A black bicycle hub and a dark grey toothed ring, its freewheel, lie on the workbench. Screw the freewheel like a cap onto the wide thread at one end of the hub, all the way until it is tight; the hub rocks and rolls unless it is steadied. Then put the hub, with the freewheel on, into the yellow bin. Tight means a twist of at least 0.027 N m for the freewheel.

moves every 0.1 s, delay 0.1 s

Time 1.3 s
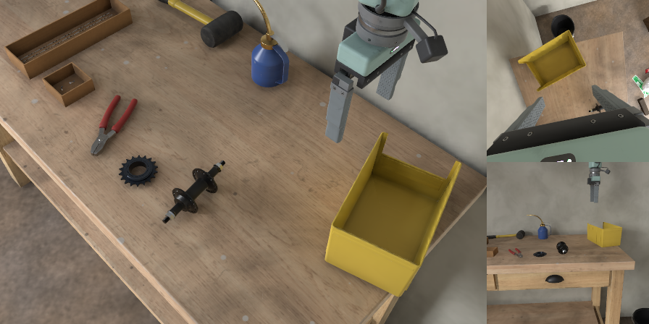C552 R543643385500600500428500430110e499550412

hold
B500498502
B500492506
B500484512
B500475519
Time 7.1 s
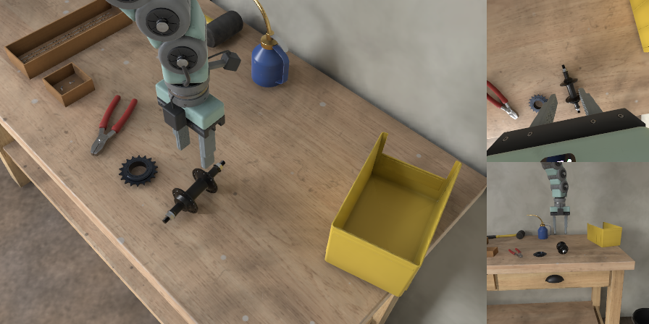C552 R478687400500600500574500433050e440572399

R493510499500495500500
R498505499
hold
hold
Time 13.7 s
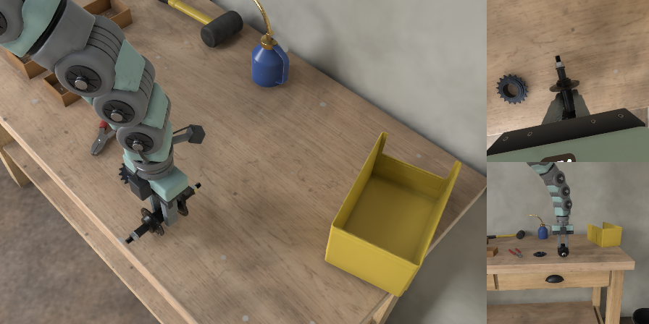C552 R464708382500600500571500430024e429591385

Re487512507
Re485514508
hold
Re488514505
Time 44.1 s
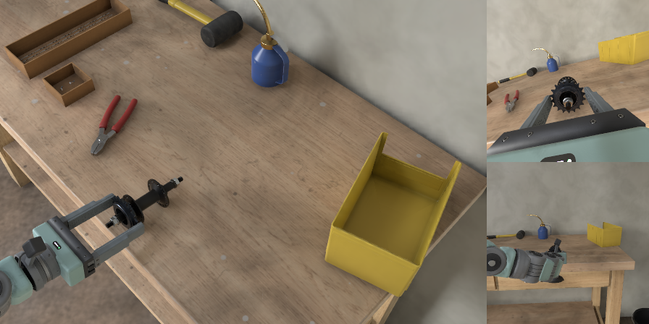C552 R449704380571517569570500428075e347669339

R540499458500501500500
R539499459500500500500
R534499464500500499500
R515499483
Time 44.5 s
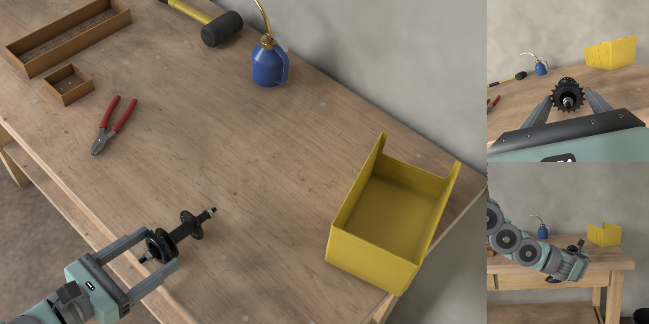C552 R466704362571515569570501428075e368665326

R492499508499501501500
R470502531
R462501541500500500500
R459501544500499500500e451512530
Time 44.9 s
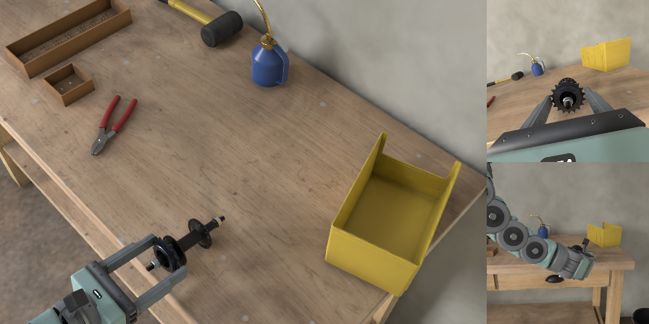C552 R466704362572517568569500427075e366666327

R459500545500499501500e452508528
R458500545e453506528
R459499544
R459499543500499500500
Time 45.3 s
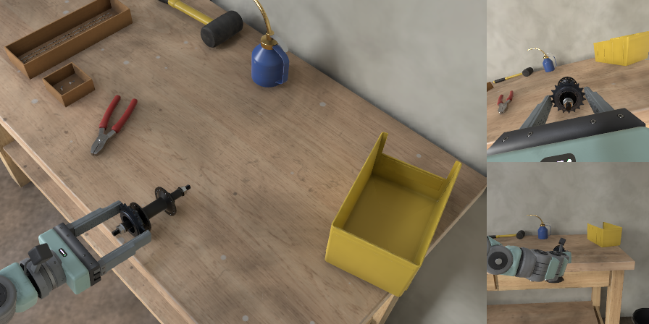C552 R448704380571519567569500427075e345669339

R461499542
R464500539500499501500
R473500529
R495500505
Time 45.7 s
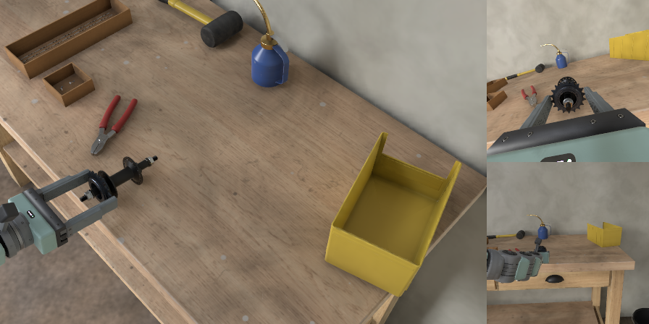C552 R432704397571520567569500427075e327669351

R519499481501499499500
R536498464
R540498458500501499500
R540499457501501499500
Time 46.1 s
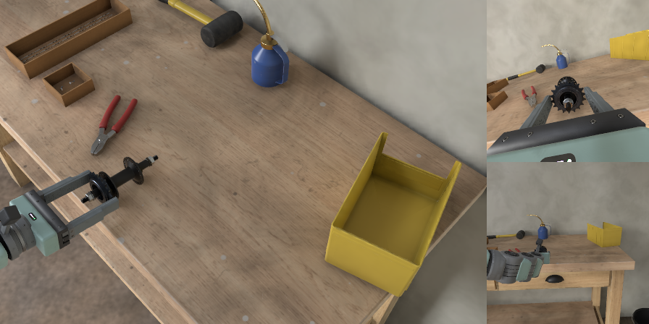C552 R436704393570519568570500428075e333670348

R541499456
R541499456
R539499457500501499500
R539499457
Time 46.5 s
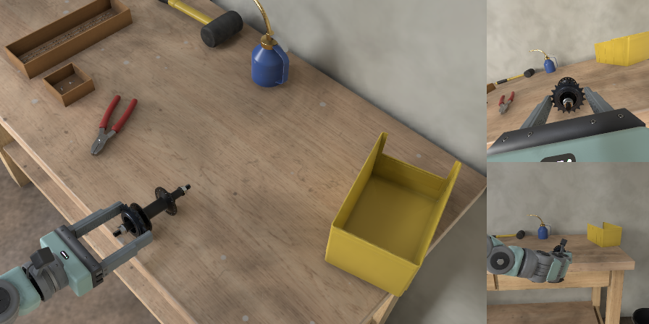C552 R453704375571517569570501428075e352669336

R538499459
R531499468
R518500481500500500500
R494501506500500500500
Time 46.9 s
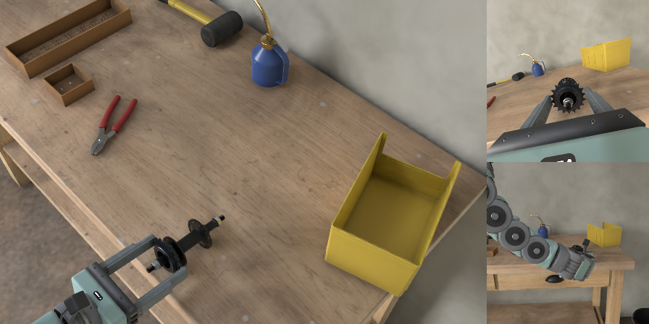C552 R469704359571516568569500428075e371664323

R474500528499501501500
R459501544e449516532
R458501544500500500500
R459500543
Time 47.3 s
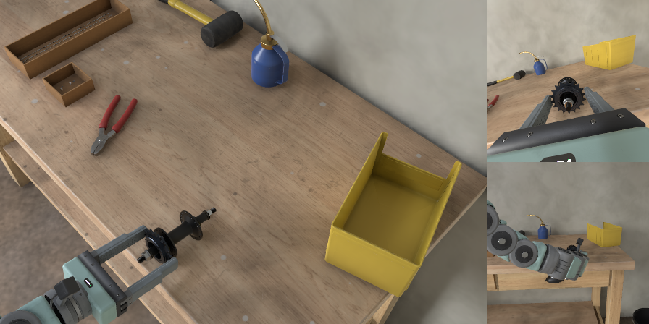C552 R461704367572518567568500427075e360667330

R460499544500499501500
R460500544
R460500544500499500500
R460500543
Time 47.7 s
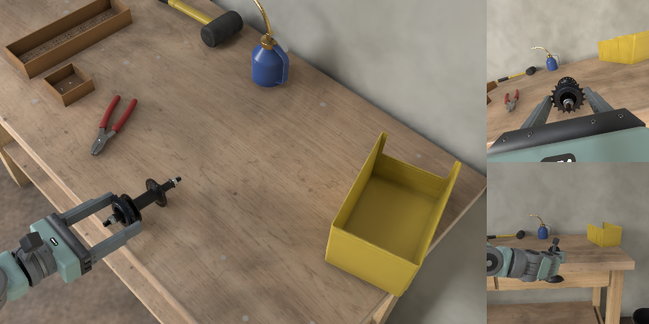C552 R444704385571519567569500427075e340670343

R461500542500499501500e462497523
R468500534500499501500e470497518
R477500524
R489499512
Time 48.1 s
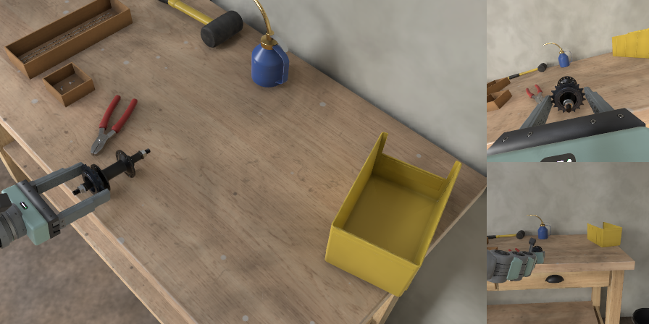C552 R428704401571521567568500427075e324669354

hold
R500499500
hold
hold
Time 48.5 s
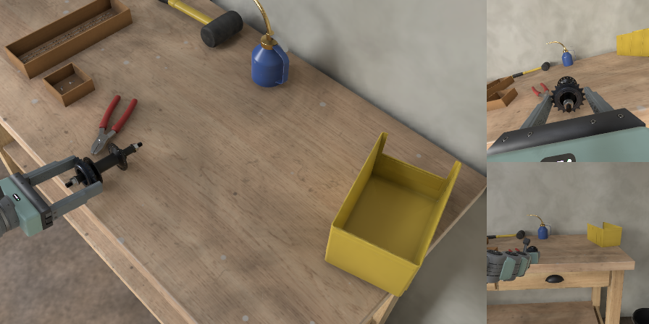C552 R425704404571521567569500428075e321668356

hold
hold
R508499492
R518499481501500499500
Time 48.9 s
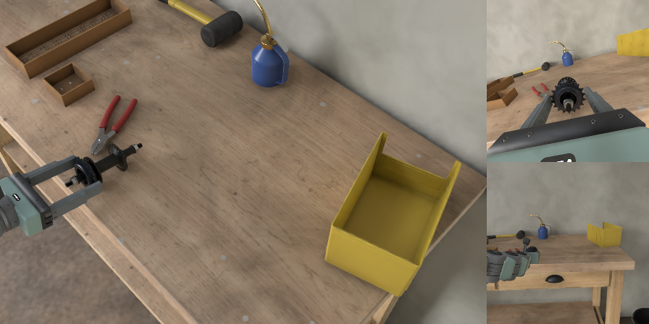C552 R425704404571521567569500428075e321668356

R530499469
R537498461501500499500
R541497456
R540499457501501499500
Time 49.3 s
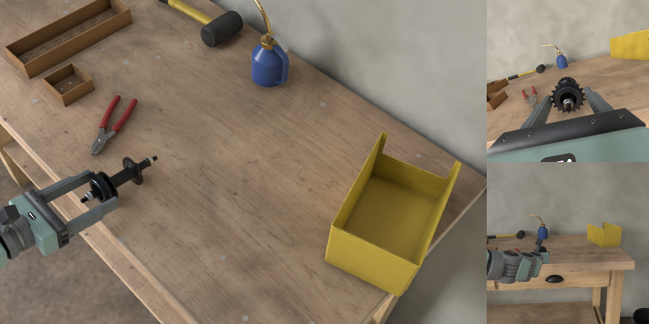C552 R436704393570519568570500428075e333670348

R540499457
R540499457500501499500
R540499457500501499500
R540498458
